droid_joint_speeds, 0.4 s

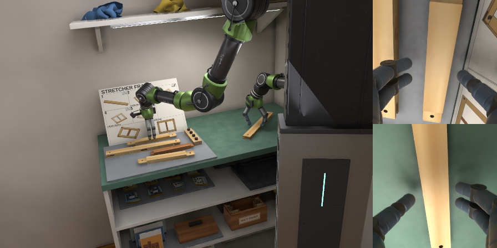R joints -40 31 54 21 -54 142, 531 195 36, -2 -6 -100, -34 -94 7, 52, tips 0 -35 146, 12 34 146, -12 34 146. L joints 64 21 72 23 -64 139, 353 712 50, -6 -4 -100, 88 47 -7, 59, tips 0 39 146, 12 -38 147, -12 -38 146. Torso joints 746. Base. Camera -980 188 662, 90 22 -38, 21 -97 -9

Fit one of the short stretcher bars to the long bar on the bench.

[0.00, 0.01, -0.07, 0.01, 0.04, -0.02, 0.85, 0.000, 0.037, -0.010, 0.000, -0.026, -0.005, 0.000, -0.026, -0.005, 0.00, 0.00, 0.00, 0.00, 0.00, 0.00, 0.53, 0.000, 0.000, 0.000, 0.000, 0.000, 0.000, 0.000, 0.000, 0.000, 0.000, 0.000, 0.000, 0.000]
